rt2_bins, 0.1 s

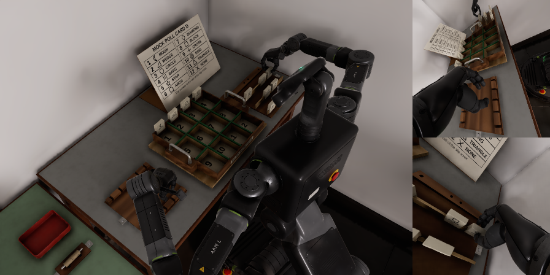R 542 -498 61, 0 0 -100, 98 19 0, 22, tips 15 29 124, 24 66 125, 6 66 125, -10 40 66, -22 39 59. L 255 347 165, 0 0 -100, -54 84 0, 30, tips 15 -25 124, 24 -70 125, 7 -69 125, -10 -41 66, -22 -39 60. Base. Camera -261 634 1150, 48 -42 -77, -66 -75 1

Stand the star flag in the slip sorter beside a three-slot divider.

0 128 128 128 128 128 128 200 128 128 128 128 128 128 128 128 128 128 128 128 128 128 128 128 128 128 128 128 128 175 128 128 128 128 128 128 128 128 128 128 128 128 128 128 128 128 128 128
